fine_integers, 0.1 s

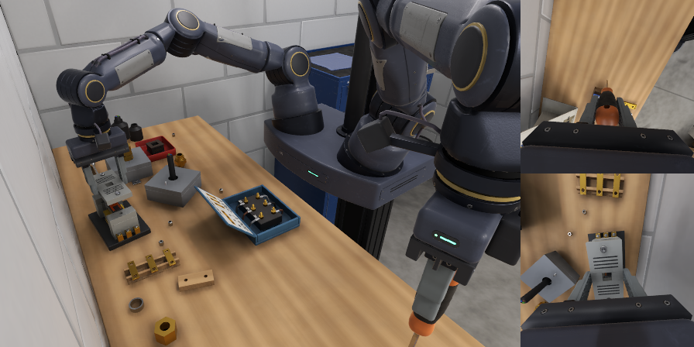R 650 -118 975, -1 0 -100, 100 6 -1, 56. L 488 540 1143, 0 0 -100, -98 -21 0, 32. Base. Camera 762 628 1425, -49 -69 -53, -81 58 0
65049,-11836,97520,-21476,-22836,70,5567,48799,53959,114341,24385,-19785,23,3249,0,0,0

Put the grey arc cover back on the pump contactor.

65265,-11981,96603,-21517,-22861,7,4669,48770,53948,114381,24388,-19785,27,18,-2,5,5
